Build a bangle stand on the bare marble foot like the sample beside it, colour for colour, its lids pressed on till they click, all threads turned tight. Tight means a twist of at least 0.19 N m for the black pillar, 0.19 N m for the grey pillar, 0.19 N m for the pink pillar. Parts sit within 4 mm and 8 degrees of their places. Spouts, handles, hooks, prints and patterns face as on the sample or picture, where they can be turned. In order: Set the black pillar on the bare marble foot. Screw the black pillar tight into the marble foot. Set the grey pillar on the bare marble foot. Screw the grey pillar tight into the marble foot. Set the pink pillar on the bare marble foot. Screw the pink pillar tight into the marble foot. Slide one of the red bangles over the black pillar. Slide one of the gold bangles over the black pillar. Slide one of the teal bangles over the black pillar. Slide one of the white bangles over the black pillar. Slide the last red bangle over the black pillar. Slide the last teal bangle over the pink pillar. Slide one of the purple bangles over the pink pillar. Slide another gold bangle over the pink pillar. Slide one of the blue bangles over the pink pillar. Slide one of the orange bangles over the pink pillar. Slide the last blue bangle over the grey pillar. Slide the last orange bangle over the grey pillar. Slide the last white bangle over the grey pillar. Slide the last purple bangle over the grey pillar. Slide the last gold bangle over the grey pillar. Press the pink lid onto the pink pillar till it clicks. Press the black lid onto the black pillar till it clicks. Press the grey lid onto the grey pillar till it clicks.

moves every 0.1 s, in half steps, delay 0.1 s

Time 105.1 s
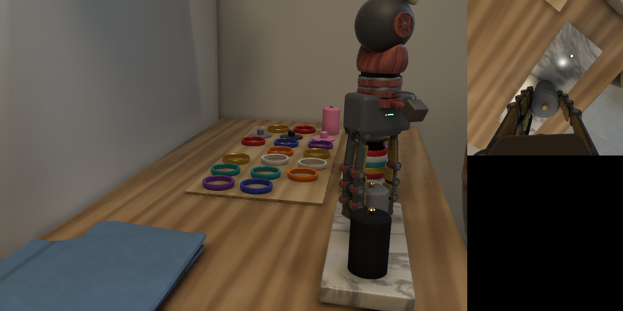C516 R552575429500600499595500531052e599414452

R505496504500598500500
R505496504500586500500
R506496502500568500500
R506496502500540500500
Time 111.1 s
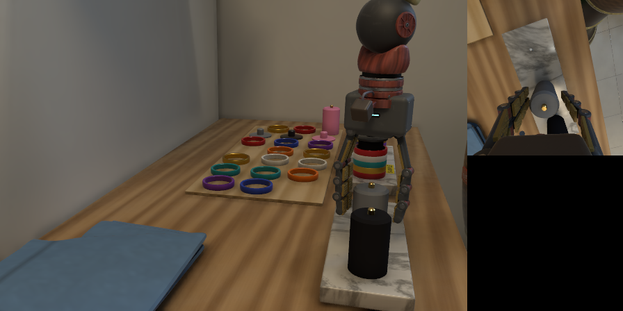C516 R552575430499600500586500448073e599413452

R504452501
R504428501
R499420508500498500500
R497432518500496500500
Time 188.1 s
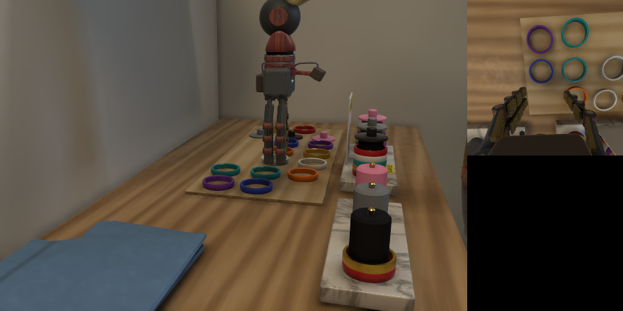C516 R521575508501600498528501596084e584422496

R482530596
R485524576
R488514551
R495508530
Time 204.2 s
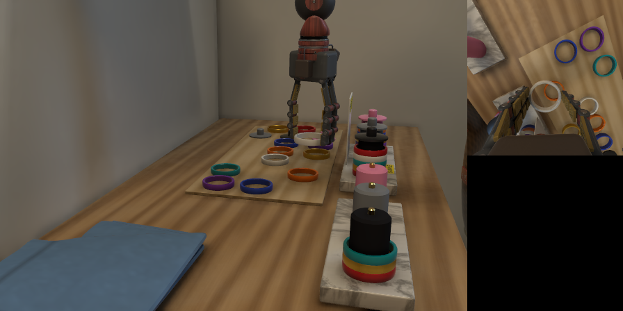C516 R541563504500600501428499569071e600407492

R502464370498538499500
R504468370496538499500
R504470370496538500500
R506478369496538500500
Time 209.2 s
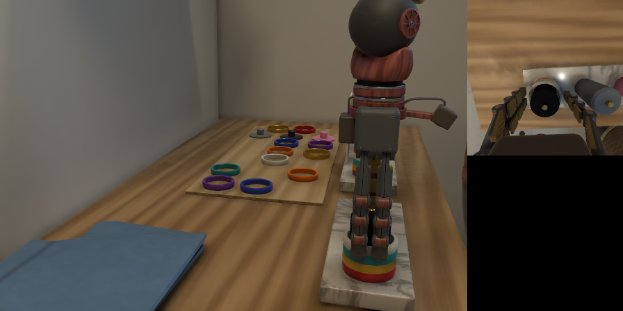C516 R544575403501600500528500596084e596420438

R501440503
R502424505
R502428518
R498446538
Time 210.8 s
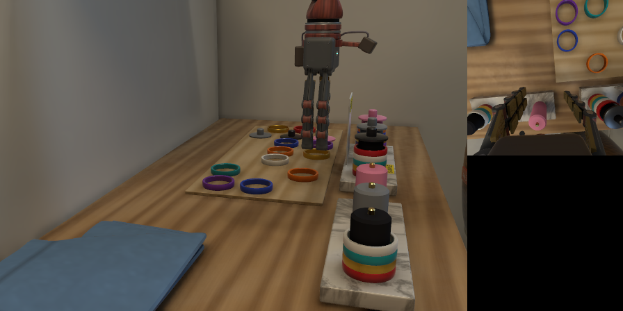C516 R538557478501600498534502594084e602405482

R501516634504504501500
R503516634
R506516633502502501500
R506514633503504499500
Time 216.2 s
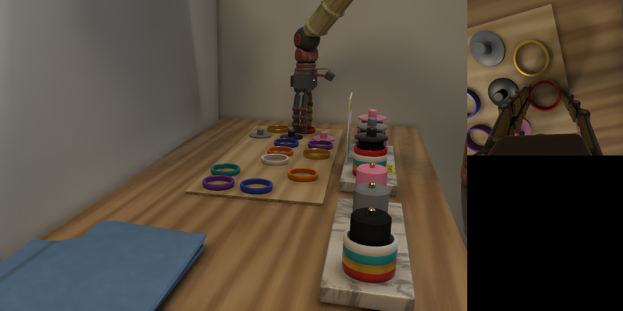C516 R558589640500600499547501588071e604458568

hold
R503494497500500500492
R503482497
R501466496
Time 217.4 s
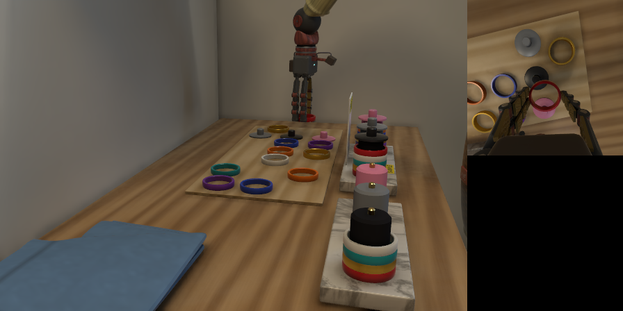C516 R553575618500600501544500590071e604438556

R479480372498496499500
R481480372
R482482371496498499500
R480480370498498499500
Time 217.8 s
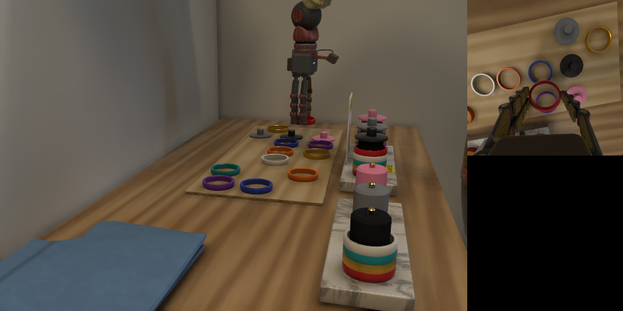C516 R548571587500600501543499590071e601424537

R482480371498496499500
R482478371497496501500
R482480371
R484480371498498499500
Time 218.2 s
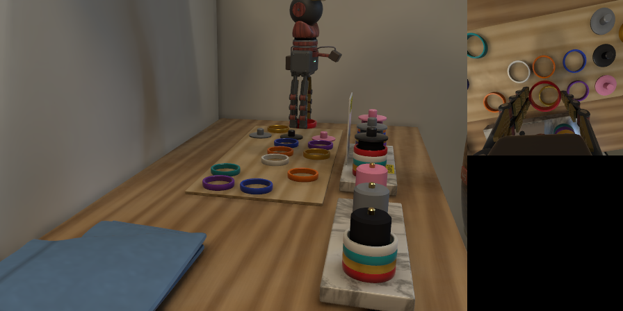C516 R544568563500600501541499591071e600418526

R484480371498496499500
R484480371
R485480369497496501500
R486480370
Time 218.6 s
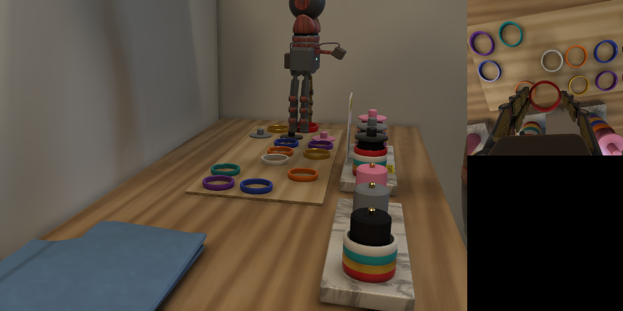C516 R541564535501600501539499592071e600412510

R488480371
R490480372496496499500
R491480370
R490480372497496501500
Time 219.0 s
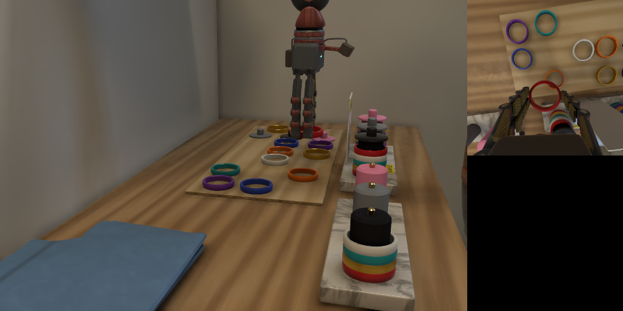C516 R538560508501600501536499593071e600407496

R493480370
R495480371
R496482372496496499500
R496484372
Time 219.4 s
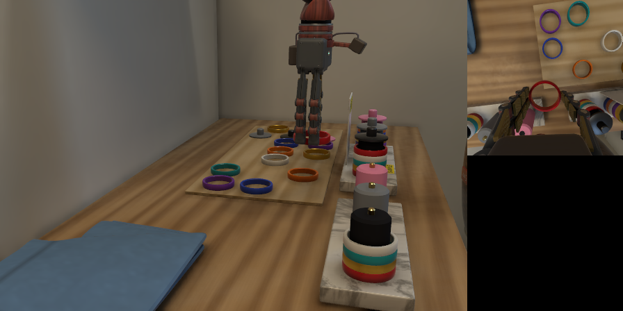C516 R537557480500600501535499594071e602405482

R499488371
R504492370497498501500
R506494369497496501500
R508496370
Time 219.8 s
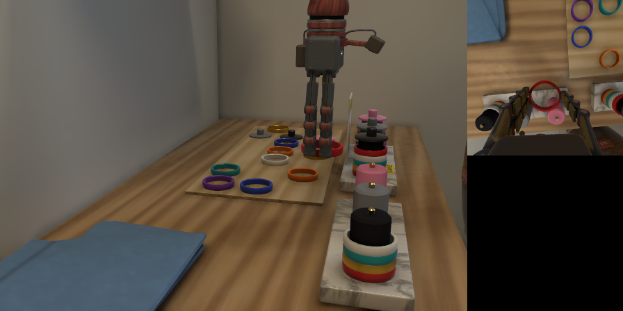C516 R537555452500600501533499594071e603405469

R512496371496496499500
R515496373
R520498377497498501500
R524500383497498501500
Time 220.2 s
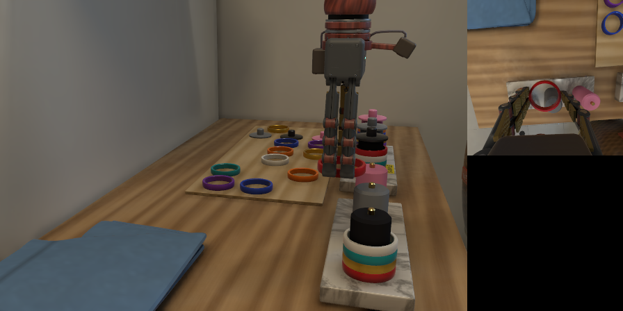C516 R539555425501600501531499595071e603407456

R523504402498496499500
R517508425
R513510451496498499500
R508506473
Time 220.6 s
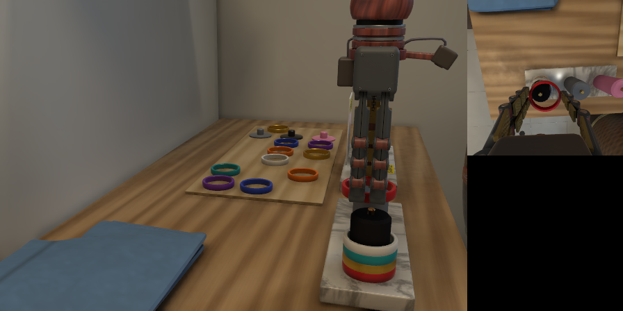C516 R544557405501600501529499596071e604410445

R504500489
hold
hold
hold
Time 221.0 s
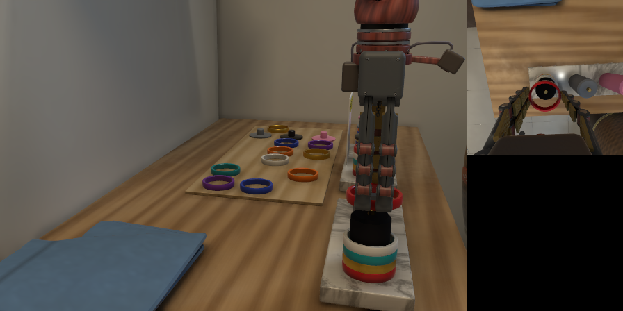C516 R544558403501600499528500596071e604411443

hold
Re491498490
R504496506
hold
hold
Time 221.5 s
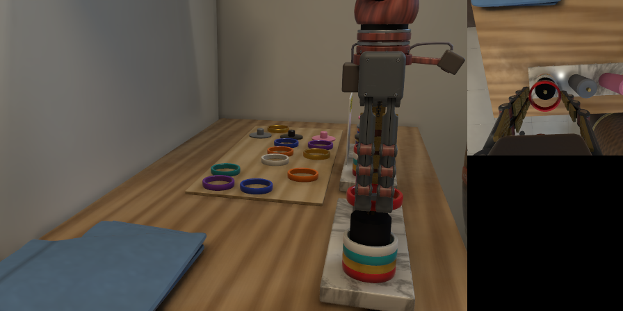C516 R544558403501600500528500596071e603411443

R501496503
hold
hold
R502506501
R501518503
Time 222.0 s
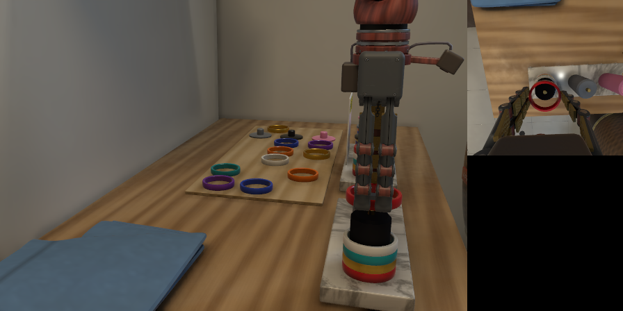C516 R544558403501600499528500596071e603411443

R503534503
R501544503
R502542501
R504530501499500502500
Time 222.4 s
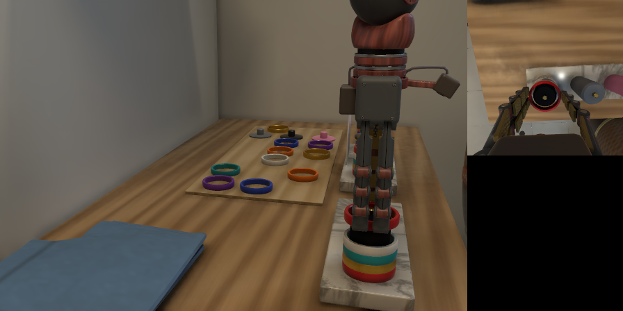C516 R544567403501600500528500596071e600415441

R504518501
R503510503
R503506503
hold
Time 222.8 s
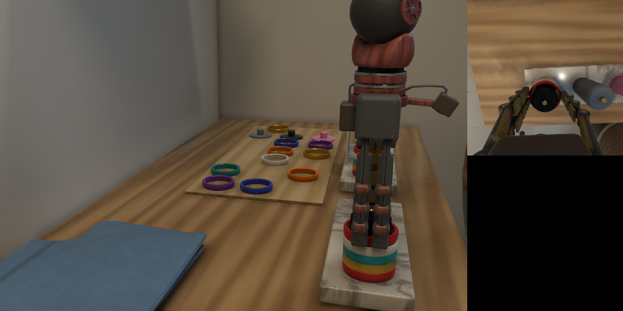C516 R544571403501600499528500596071e598418439

hold
R502498501500500500513
hold
hold
hold
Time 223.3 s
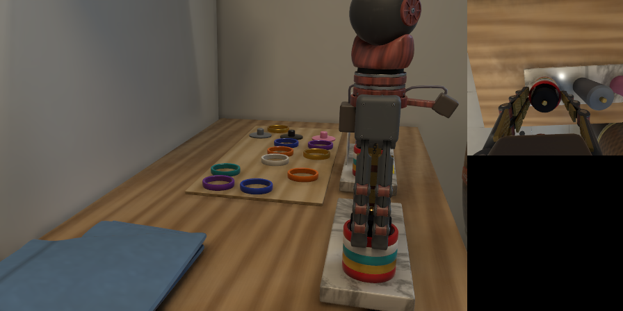C516 R544571403501600500528500596071e598418439

hold
hold
hold
hold
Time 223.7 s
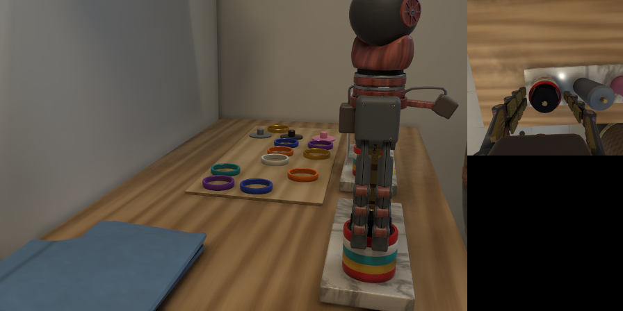C516 R544571403501600500528500596084e598418439

R504492501
R502478501
R502460501
R503442503
R500438511
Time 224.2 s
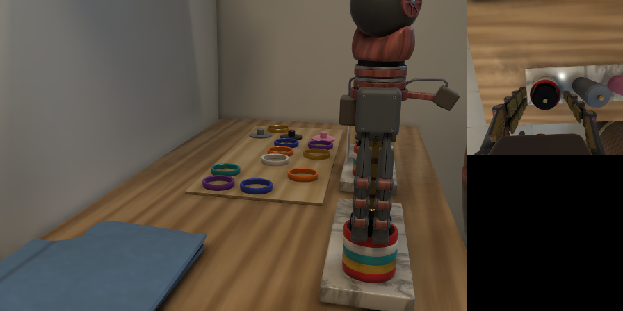C516 R544568403501600500528500596084e599416440

R491448529500502500500
R480464557500506500500
R468478588500510500500
R458488612500514500500
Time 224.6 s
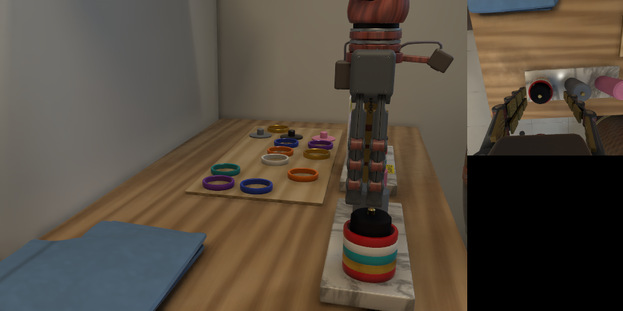C516 R542557409500600499530501595084e603410446

R454496622502516501500
R454500624502516501500
R454508622503514499500
R454514622502514501500
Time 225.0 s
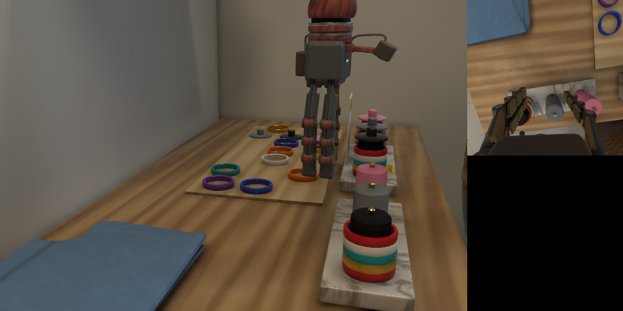C516 R531557437500600499542501591084e597409462

R455520620502516501500
R455524620502516501500
R455528620502514501500
R455530620502514501500
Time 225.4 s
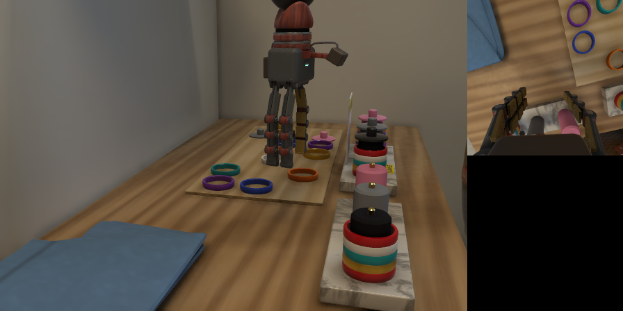C516 R522561460501600499550501586084e591413471

R455530620502516501500
R455530620503516503500
R455530620503516503500
R455530620502516501500
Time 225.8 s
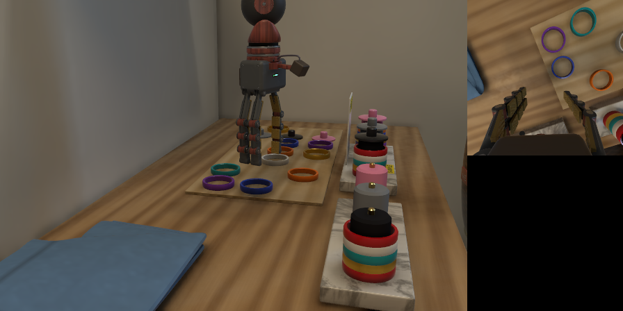C516 R512568485501600499560500580084e582420484

R453530619502514501500
R454532617502514501500
R456530614501516503500
R461526605501516503500
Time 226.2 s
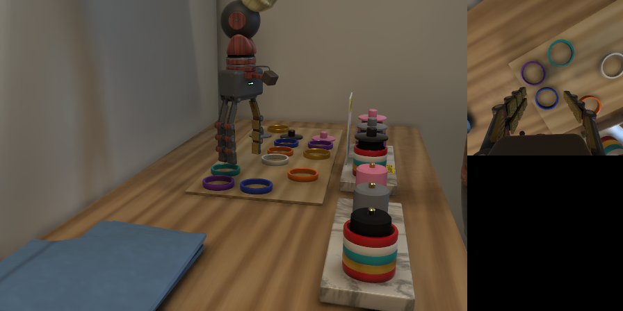C516 R502575511501600499568500573084e575431498

R468520588503514503500
R476516566504512501500
R484508541502510501500
R489502522
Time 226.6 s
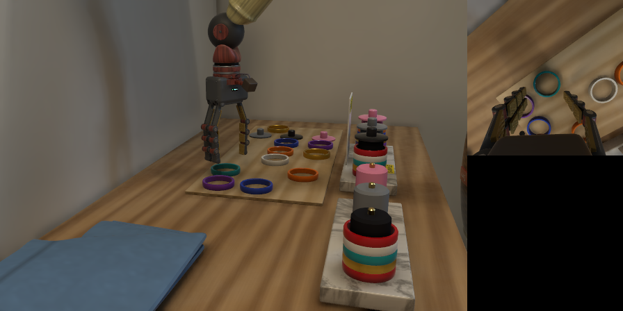C516 R495581530501600499576500565084e570440508

R499500508501502503500
hold
hold
hold
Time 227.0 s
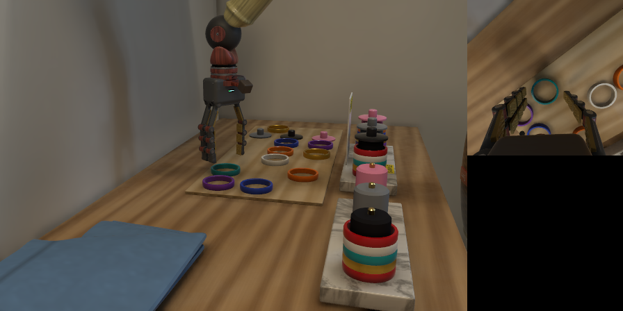C516 R493581533500600499578501563084e570442510

hold
hold
R501496498
hold
hold
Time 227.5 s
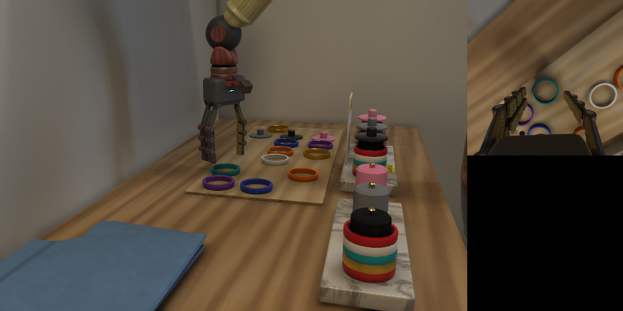C516 R493581533500600499577500563084e570442510

hold
R502506501
R502516501
R504528500
R504532500
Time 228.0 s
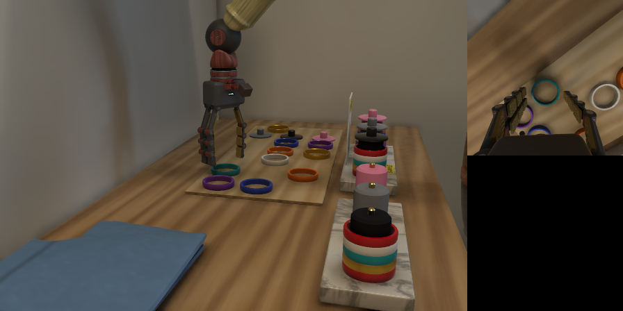C516 R493584533500600499577500563084e569443510

R504526500
R502514501
R502504501
hold
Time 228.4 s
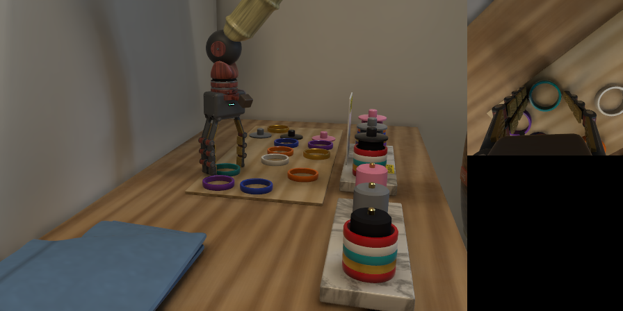C516 R493590533500600499577500563084e567447510

hold
hold
R502496501500500500480
hold
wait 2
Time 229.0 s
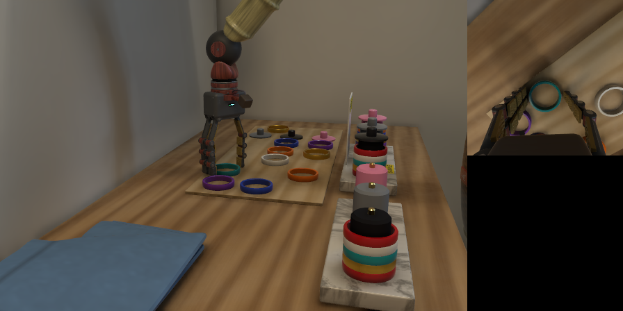C516 R493589533500600499577500563083e567447510

hold
hold
hold
R503498499500500500491
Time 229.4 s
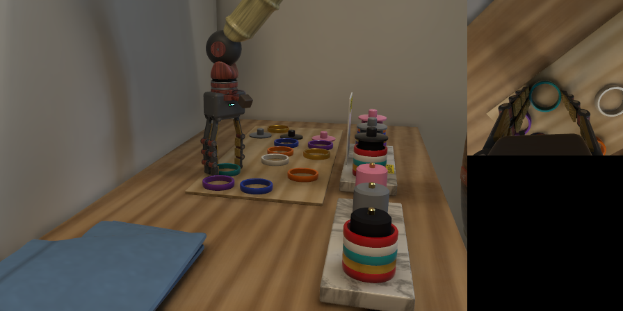C516 R493589533500600499577500563071e567447510

R503494499
R503482499
R503468499
R507456494500496500500
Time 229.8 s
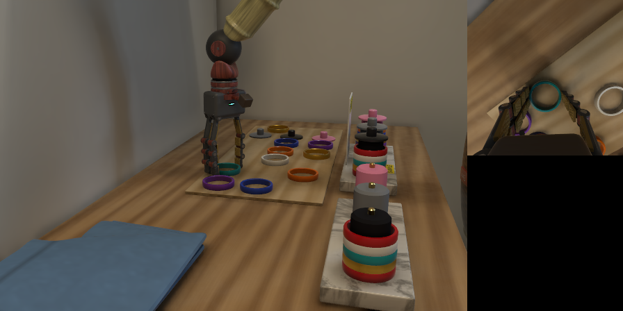C516 R493588533500600499577500563071e568447510

R516452487500494500500
R533456466500490500500
R550462442500484500500
R567460421501482498500
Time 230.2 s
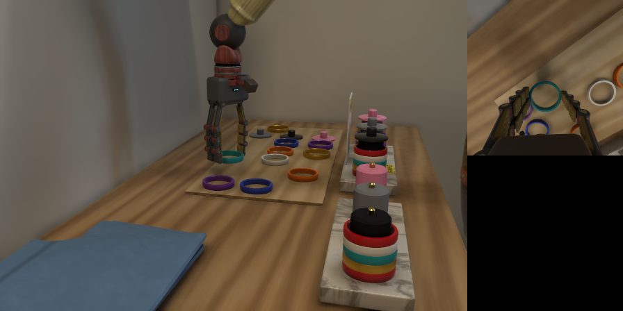C516 R496580529500600499575501567071e572438507

R578456410501482498500
R584456406499482497500
R584456406499482497500
R583456408498482499500
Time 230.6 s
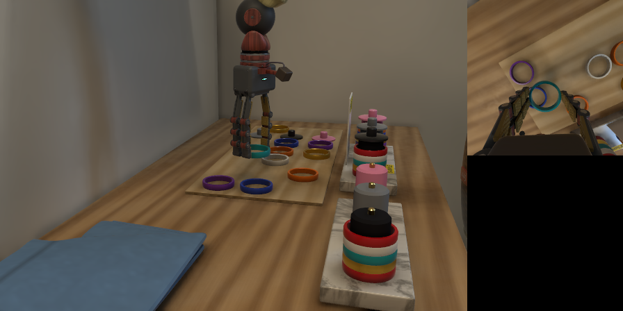C516 R512571511500600500565500576071e582423497

R583456408498482499500
R584456406497482497500
R584456406497482497500
R584460406499480497500
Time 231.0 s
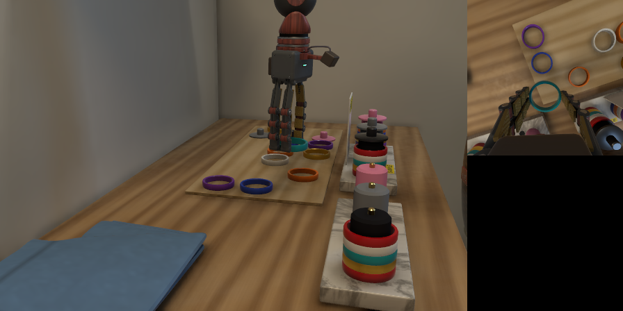C516 R530562491499600500554500584071e595410486

R585466404499480497500
R584478406499482497500
R580490411496482499500
R566502425496482499500
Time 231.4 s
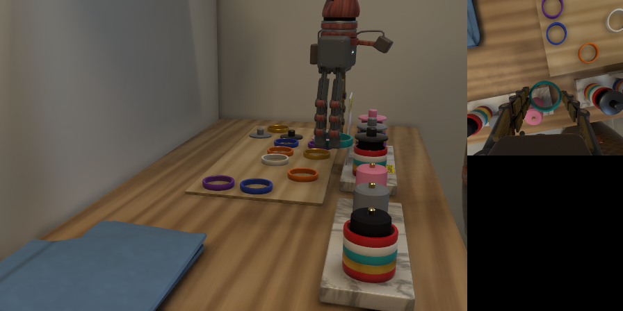C516 R547556470500600501541499591071e609401476

R553510441499484497500
R534512462499488497500
R521508478498492499500
R510502491
